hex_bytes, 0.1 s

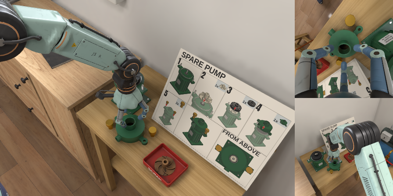R -76 756 575, -1 100 -1, 49 1 87, 58, tips 0 -37 147, 32 18 147, -32 18 147. Camera 1625, -1 75 66, 100 2 0

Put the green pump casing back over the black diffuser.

80280582180080080098E800800800800800800800800800
